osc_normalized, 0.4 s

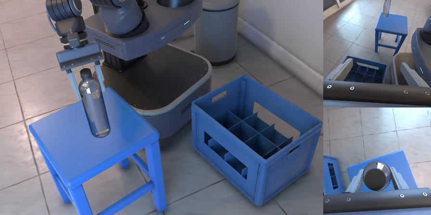R 319 -521 628, 39 -19 -90, -44 -90 0, 56. L 412 120 717, -3 -78 -62, -100 6 -3, 110. Camera 994 -926 1211, -54 53 -66, 75 66 -8

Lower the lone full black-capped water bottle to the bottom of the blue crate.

[0.205, 0.127, 0.013, -0.007, 0.010, 0.056, 0.06, 0.000, 0.000, 0.000, 0.000, 0.000, 0.000, -1.00]
